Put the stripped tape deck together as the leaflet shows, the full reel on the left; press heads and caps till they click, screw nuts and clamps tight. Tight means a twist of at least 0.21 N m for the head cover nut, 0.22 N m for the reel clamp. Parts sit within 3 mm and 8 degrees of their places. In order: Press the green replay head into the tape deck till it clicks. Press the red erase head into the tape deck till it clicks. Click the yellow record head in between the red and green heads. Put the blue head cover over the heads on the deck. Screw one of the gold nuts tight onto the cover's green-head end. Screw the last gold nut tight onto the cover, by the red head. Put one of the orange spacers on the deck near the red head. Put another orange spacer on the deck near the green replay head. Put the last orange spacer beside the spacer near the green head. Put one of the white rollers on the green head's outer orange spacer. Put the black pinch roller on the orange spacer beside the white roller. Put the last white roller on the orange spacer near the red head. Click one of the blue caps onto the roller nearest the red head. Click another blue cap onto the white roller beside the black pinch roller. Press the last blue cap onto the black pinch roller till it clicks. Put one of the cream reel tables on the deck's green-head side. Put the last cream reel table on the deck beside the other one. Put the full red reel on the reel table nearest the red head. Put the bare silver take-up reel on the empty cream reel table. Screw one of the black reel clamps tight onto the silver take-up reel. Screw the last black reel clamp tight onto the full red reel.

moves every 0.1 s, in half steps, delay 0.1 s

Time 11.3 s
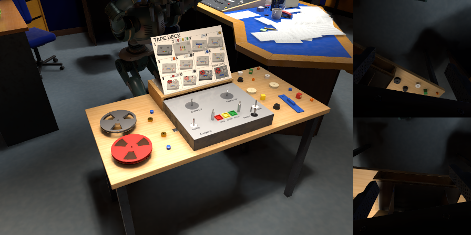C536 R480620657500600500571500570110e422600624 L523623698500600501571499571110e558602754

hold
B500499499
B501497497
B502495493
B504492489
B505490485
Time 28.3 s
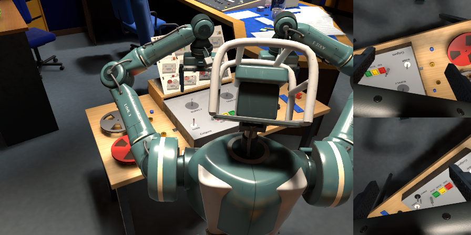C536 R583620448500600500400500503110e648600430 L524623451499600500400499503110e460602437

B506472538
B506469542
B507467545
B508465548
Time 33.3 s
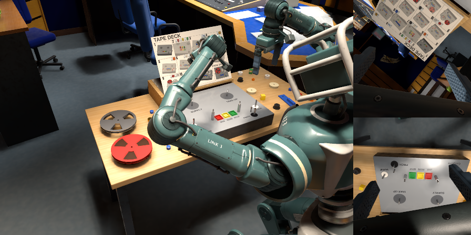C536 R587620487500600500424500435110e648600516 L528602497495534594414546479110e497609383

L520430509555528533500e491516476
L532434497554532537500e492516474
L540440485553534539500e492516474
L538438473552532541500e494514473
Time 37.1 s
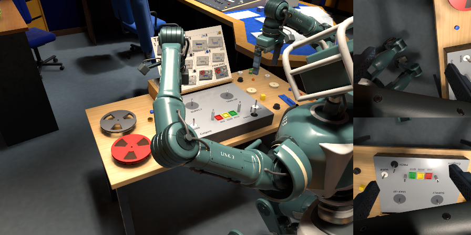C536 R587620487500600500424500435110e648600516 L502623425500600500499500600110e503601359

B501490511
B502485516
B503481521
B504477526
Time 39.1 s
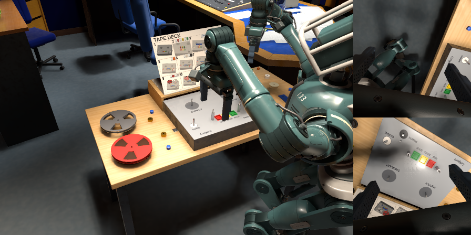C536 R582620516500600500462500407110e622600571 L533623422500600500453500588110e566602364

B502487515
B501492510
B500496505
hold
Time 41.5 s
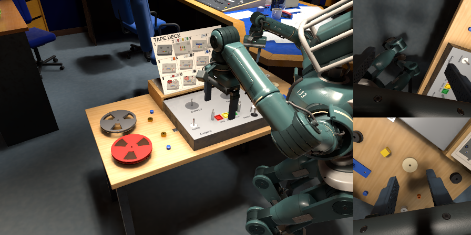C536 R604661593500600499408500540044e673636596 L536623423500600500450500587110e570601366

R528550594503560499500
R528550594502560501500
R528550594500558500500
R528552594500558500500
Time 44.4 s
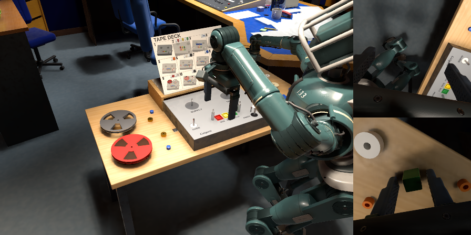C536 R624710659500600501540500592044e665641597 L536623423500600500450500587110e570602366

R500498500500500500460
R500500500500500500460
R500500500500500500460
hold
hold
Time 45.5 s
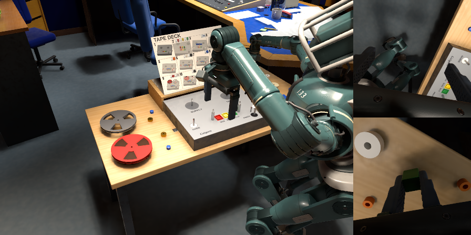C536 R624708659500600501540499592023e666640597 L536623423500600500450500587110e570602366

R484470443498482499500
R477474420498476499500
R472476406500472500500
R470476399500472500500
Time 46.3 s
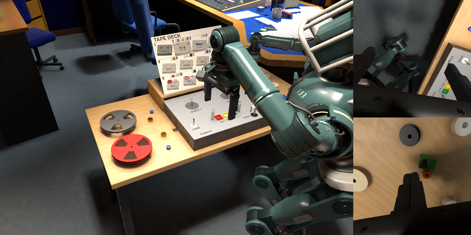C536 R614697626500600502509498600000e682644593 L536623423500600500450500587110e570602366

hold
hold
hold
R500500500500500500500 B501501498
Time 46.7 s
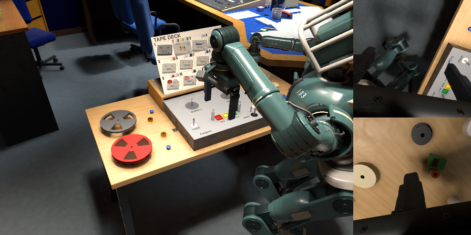C536 R614697625500600501508499600000e682644593 L536623423500600500450500587110e570602366

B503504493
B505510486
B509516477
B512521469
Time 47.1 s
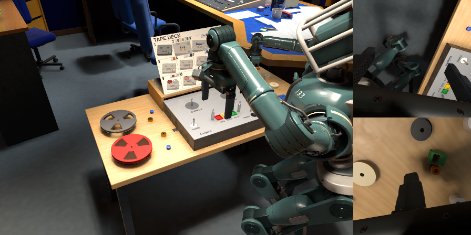C536 R617697624500600501512499599000e684644589 L532622424500600500453500588110e564602366

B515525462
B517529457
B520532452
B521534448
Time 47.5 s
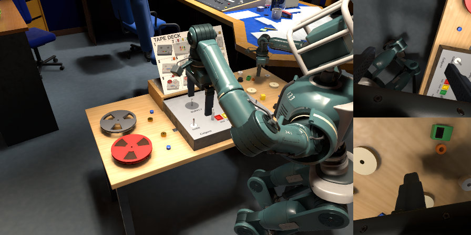C536 R627697618500600501524499597000e689644575 L517623431500600500465500594110e541601369

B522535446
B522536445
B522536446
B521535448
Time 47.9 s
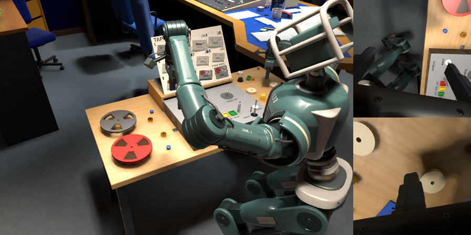C536 R638697609500600501540499592000e692644556 L499623442500600500480500598110e513601377

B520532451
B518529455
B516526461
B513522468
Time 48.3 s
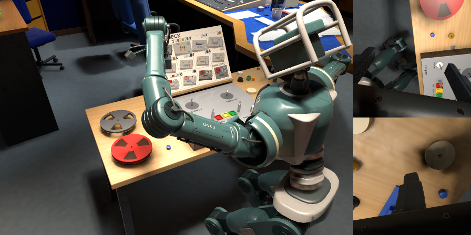C536 R645697600501600501552499586000e692644541 L486623453500600500493500600110e491601387

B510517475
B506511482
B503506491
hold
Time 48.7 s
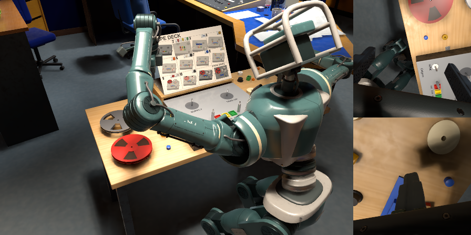C536 R648697596501600501556499583000e692644534 L481623458500600500499500600110e483602391

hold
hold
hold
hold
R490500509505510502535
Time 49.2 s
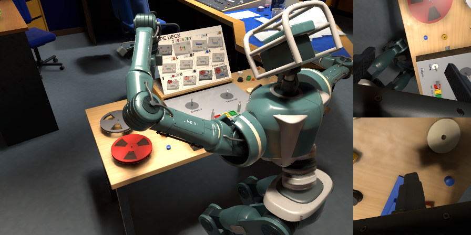C536 R648697596501600501556499583000e692644534 L481623458500600500499500600110e483602391

R478502521514520504500
R460504535523534508500
R448504547530546511500
R441504555536556512500
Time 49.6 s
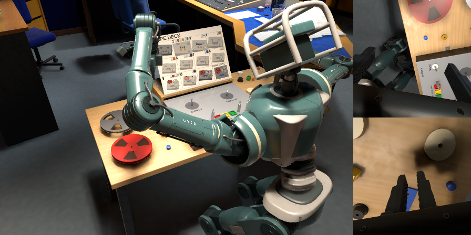C536 R642697601497599513571493570025e690643536 L481623458500600500499500600110e483602391

R439504558540558513500
R438504560542560514500
R438502560540560513500
R439500558540560513500
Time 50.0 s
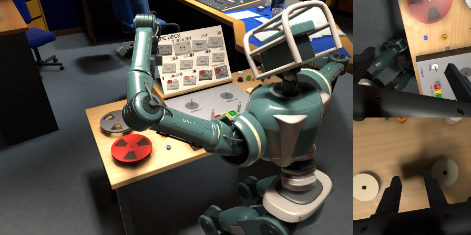C536 R629698613500591541594486531035e684641542 L481623458500600500499500600110e483602391

R442500557540560513500
R445500554540558513500e429486547
R449500550536552512500e420488547
R461498538528540510500e434494534
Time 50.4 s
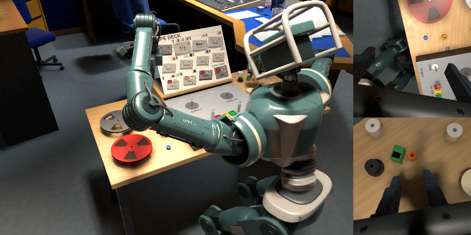C536 R617698625513577562599493487035e669639552 L481623458500600500499500600110e483601391

R474500524519528506500
R488500512511516505500
hold
hold
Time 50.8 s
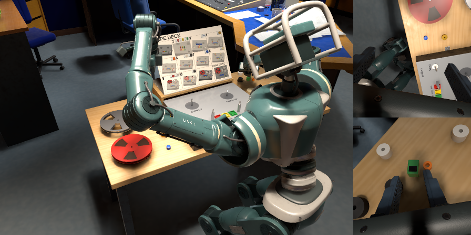C536 R612698630522570568595501469035e663639555 L481623458500600500499500600110e483602391

hold
R501512507500510500500
R502524514500522500500
R505536522498530499500
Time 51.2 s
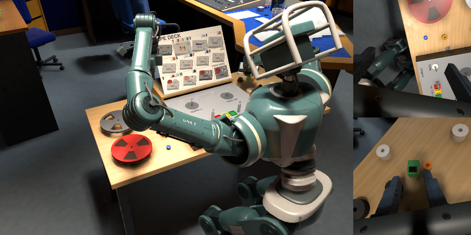C536 R612700631525570567594501465035e659639557 L481623458500600500499500600110e483602391

R510540526500530500500
R512538527500520500500
R512530523
R507516514
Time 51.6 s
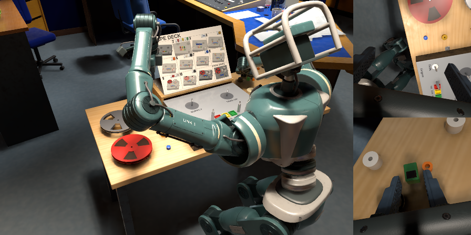C536 R614708636536570561586500449035e650643559 L481623458500600500499500600110e483602391

hold
R500500500
hold
R500500500500500500465
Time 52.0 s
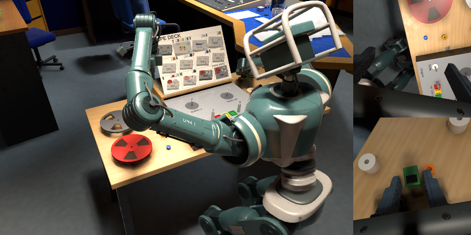C536 R615709637536570561586500449035e650643559 L481623458500600500499500600110e483602391

R500500500
hold
hold
hold
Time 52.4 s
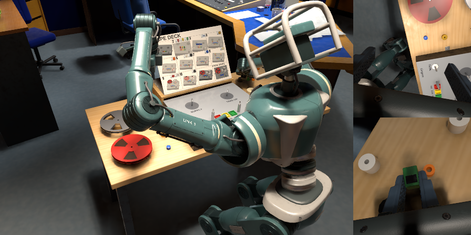C536 R615709637536570561586500449021e650643559 L481623458500600500499500600110e483602391

hold
R500484500
R499468497
R495454487495498502500
R490454474487496505500
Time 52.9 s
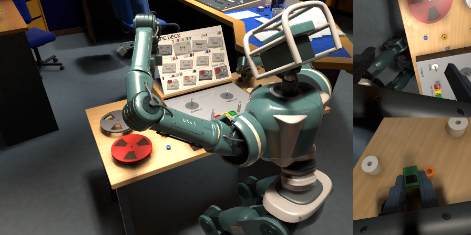C536 R615703636535571560586500450021e652641559 L481623458500600500499500600110e483602391

R478462451475490511500
R469474427463486514500e528476491
R462478409452484518500
R457478400449484521500
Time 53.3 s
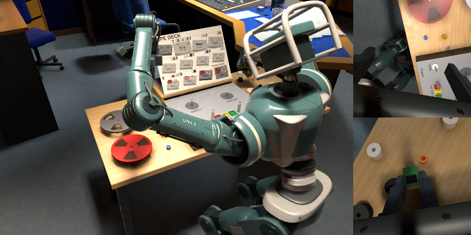C536 R610697625525584547590498457021e658637557 L481623458500600500499500600110e483601391

R457478395447484520500
R458476394447482520500
R458474394447482520500
R458474394445482519500
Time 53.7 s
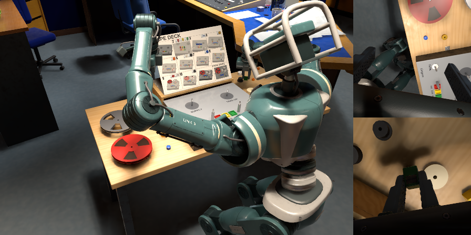C536 R601692603507599515595497469021e662636555 L481623458500600500499500600110e483602391

R457480391444482519500
R458486389443482516500e487500505
R459490390442482511500
R462492389442480507500
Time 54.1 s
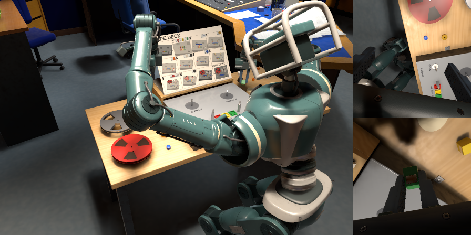C536 R593688580496597475598499483021e660636556 L481623458500600500499500600110e483602391

R463494392443480505500
R466494399446482504500
R472498420453486503500
R480506441462490503500
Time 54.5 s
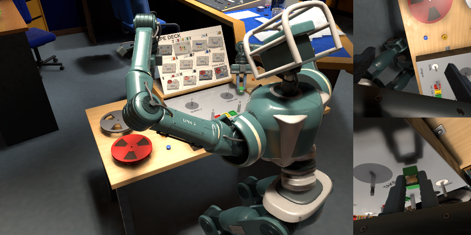C536 R585687558499580440600499497021e653640558 L481623458500600500499500600110e483602391

R488520464478494501500
R494528484
R498520495
hold
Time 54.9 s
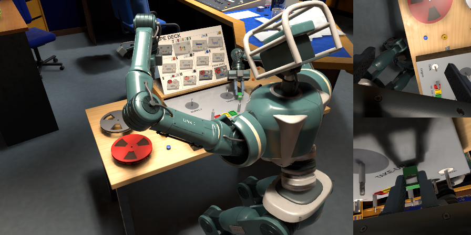C536 R583691551501571430600500501021e651643559 L481623458500600500499500600110e483602391

hold
R500502500500500500515
R500502500500500500514
hold
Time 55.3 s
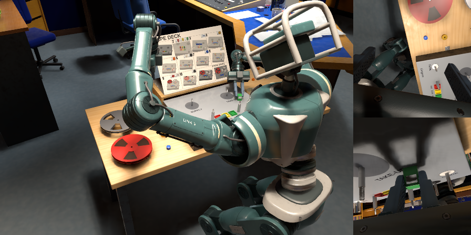C536 R583691551501571430600500501030e651643559 L481623458500600500499500600110e483602391

hold
hold
hold
R500482500500500500509
R500464500502498501500
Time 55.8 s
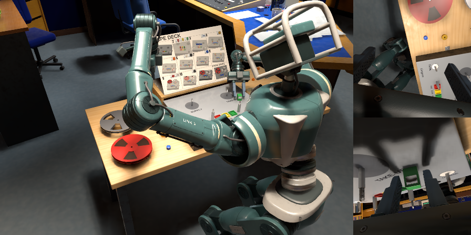C536 R583690551501571430600500501038e651642559 L481623458500600500499500600110e483602391

R501454498506488505500
R502456495510472511500e493476501
R502470495518454519500e488474501
R504486500524442524500
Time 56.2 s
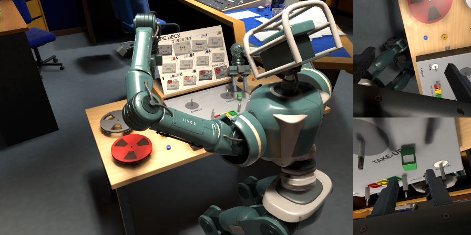C536 R583682551508577436598507520044e650638559 L481623458500600500499500600110e483601391

R504496502526436525500
R504496502525436527500
R502496501527436527500
R502494501527436527500
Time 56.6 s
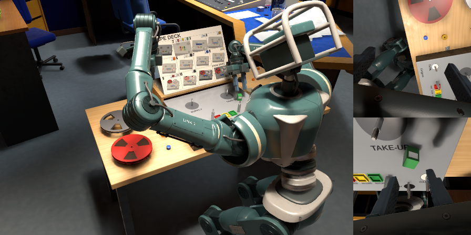C536 R584681551516590459575516564044e649636559 L481623458500600500499500600110e483602391

R499494502526436525500
R497496501524438524500
R497496501523444523500
R497498501520454520500
